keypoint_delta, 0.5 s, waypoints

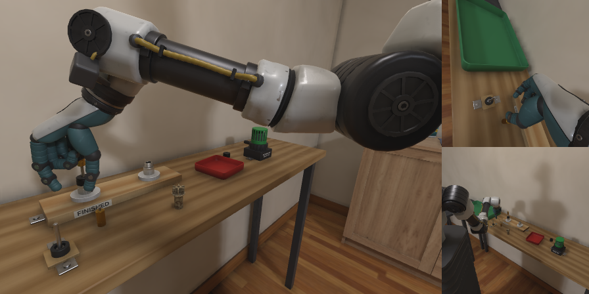R -229 161 309, 0 100 1, -100 0 -7, 20, tips 15 22 125, 15 71 126, 6 43 74, -10 41 66, -22 39 60. Base. Camera 1068, 1 28 96, 100 -4 0

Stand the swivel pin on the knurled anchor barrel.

R492523464500500502501500494t500500500i500500500m500500500r500500500l500501500 B500500500
